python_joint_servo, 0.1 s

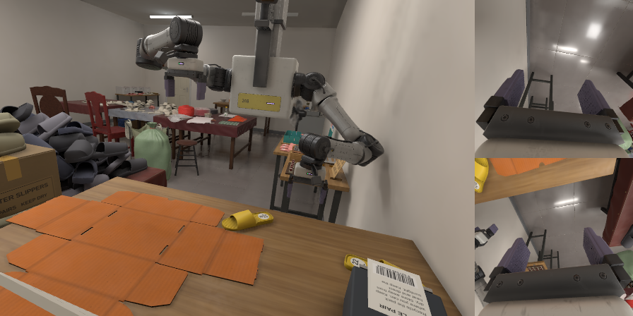R joints 102 31 -88 89 -80 98 -121, 562 -136 304, 0 0 -100, 0 -100 0, 94. L joints 35 43 -44 106 55 -101 43, 477 271 9, 0 0 -100, 0 -100 0, 94. Torso joints 482. Base. Camera 1252 239 351, -92 -25 -30, -29 95 8
right.servo_j([1.773, 0.532, -1.541, 1.554, -1.397, 1.705, -2.105])
right.gripper.move(0.094)
left.servo_j([0.613, 0.750, -0.761, 1.848, 0.955, -1.767, 0.755])
left.gripper.move(0.094)
torso.move(0.482)
base.move(0.000, 0.000, 0.000)

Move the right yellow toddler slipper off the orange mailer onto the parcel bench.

right.gripper.move(0.054)
left.gripper.move(0.078)
